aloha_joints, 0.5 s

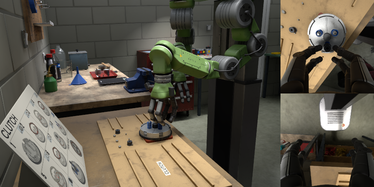R joints -48 -54 24 145 115 154 73, 149 -120 56, 0 0 -100, 0 100 0, 126, tips 18 -74 147, 18 74 147, -18 74 147, -18 -74 147. L joints 4 -39 88 63 59 -146 76, 421 221 90, 0 0 -100, -93 -36 0, 26, tips 19 21 147, 18 -21 147, -18 -20 146, -18 21 147. Torso joints 728. Base. Camera 819 993 430, -36 -90 -26, -92 38 -4
[0.071, -0.682, 1.539, 1.098, 1.029, -2.556, 1.323, 0.21, 0.019, 0.021, 0.147, 0.018, -0.021, 0.147, -0.018, -0.020, 0.146, -0.018, 0.021, 0.147, -0.843, -0.944, 0.421, 2.527, 2.010, 2.681, 1.282, 1.00, 0.018, -0.074, 0.147, 0.018, 0.074, 0.147, -0.018, 0.074, 0.147, -0.018, -0.074, 0.147, 0.728, 0.000, 0.000, 0.000]

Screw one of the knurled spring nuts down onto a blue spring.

[0.059, -0.712, 1.538, 1.132, 1.039, -2.569, 1.757, 0.11, 0.019, 0.014, 0.147, 0.018, -0.014, 0.147, -0.018, -0.015, 0.146, -0.018, 0.014, 0.147, -0.843, -0.945, 0.424, 2.527, 2.008, 2.683, 1.281, 1.00, 0.018, -0.074, 0.147, 0.018, 0.074, 0.147, -0.018, 0.074, 0.147, -0.018, -0.074, 0.147, 0.728, 0.000, 0.000, 0.000]
